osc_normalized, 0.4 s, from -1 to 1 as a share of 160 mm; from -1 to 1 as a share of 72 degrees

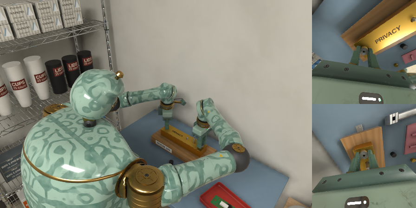R 547 -142 952, 0 0 -100, -100 5 0, 23. L 549 74 951, 1 0 -100, -74 -67 -1, 22. Base. Camera -195 -528 1714, 62 56 -55, 67 -74 -1

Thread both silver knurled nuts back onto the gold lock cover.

[0.000, -0.001, -0.006, 0.000, 0.000, 0.000, 0.30, -0.005, 0.001, 0.000, -0.003, 0.001, 0.001, 0.41, 0.000, 0.000, 0.000]
